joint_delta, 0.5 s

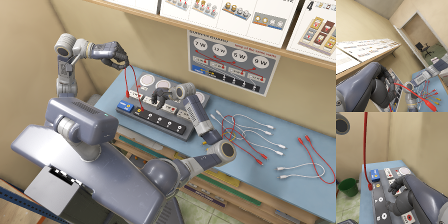R joints 22 66 -68 84 88 -68 8, 462 67 139, -40 30 -87, 60 80 0, 24, tips 15 27 124, 23 66 125, 6 67 125, -10 40 66, -21 39 59. L joints 46 83 -22 104 111 -80 -2, 381 97 480, 22 -61 -76, -27 72 -64, 0, tips 18 -39 107, 19 -52 108, 6 -45 63, -10 -43 56, -22 -41 51. Torso joints 526. Base. Camera -111 -432 1202, 44 33 -83, 48 -87 -9

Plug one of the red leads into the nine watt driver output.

R487477502550483527556501t500500500i500500500m500500500r500500500l500500500 Lt501492495i502507495m500500500r500500500l500500500 B500500500
